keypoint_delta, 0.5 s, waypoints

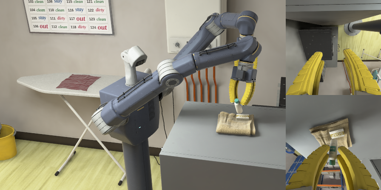R 344 843 1552, -21 94 -29, 80 -1 -60, 22. L 441 820 1862, 0 100 0, -97 0 23, 60. Camera 946, -4 44 90, 100 8 0

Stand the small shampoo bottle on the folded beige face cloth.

R487526534529463398531463438 L500500500504500499495500501
